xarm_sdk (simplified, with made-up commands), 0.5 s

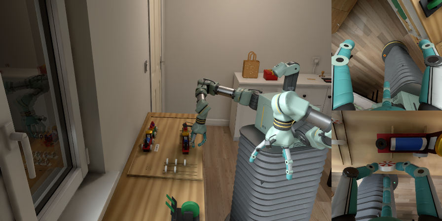R 426 -247 861, 14 -4 -99, -74 -66 -7, 36, tips 0 -28 146, 25 15 147, -18 11 145. L 363 399 1131, 0 0 -100, 85 -52 0, 142, tips 0 82 147, 71 -41 147, -71 -41 147. Base. Camera 965 1107 1697, -23 -89 -39, -97 25 0
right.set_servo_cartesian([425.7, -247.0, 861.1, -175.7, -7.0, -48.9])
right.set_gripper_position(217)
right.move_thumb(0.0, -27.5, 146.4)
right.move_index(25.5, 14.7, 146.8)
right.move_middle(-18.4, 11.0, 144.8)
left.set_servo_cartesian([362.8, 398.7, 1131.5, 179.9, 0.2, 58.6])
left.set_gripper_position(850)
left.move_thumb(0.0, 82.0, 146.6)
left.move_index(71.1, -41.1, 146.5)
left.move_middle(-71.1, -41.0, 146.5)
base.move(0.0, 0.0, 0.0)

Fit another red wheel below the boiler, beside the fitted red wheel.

right.set_servo_cartesian([417.9, -260.2, 813.2, -176.0, -6.8, -48.5])
right.set_gripper_position(101)
right.move_thumb(0.0, -19.6, 144.2)
right.move_index(14.6, 6.4, 142.1)
right.move_middle(-12.6, 7.0, 142.0)
left.set_servo_cartesian([364.2, 398.9, 1130.9, 180.0, 0.2, 58.5])
base.move(-0.1, 0.0, 0.0)
